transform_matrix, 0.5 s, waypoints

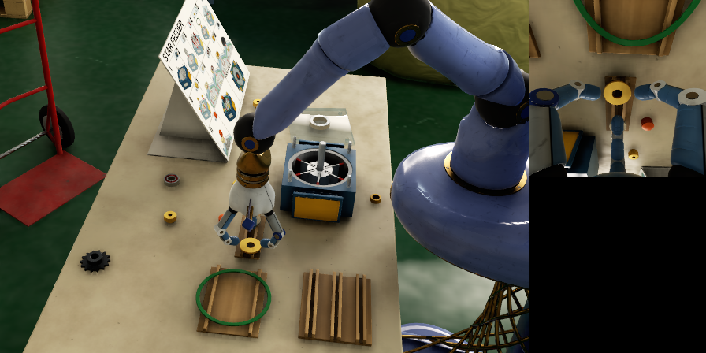R 472 222 36, 0 0 -100, 96 -27 0, 49, tips 0 -33 134, 28 16 134, -28 16 134. Base. Camera 167 1191 980, 22 -76 -61, -95 -31 4
matrix: 0.269 0.963 0.000 0.472 0.963 -0.269 0.002 0.222 0.002 -0.001 -1.000 0.036; gripper: 0.049; thumb: 0.000 -0.033 0.134; index: 0.028 0.016 0.134; middle: -0.028 0.016 0.134
base: 0.000 0.000 0.000

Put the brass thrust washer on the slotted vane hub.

matrix: 0.269 0.963 -0.001 0.472 0.963 -0.269 0.001 0.219 0.001 -0.001 -1.000 0.012; gripper: 0.050; thumb: 0.000 -0.033 0.135; index: 0.029 0.016 0.134
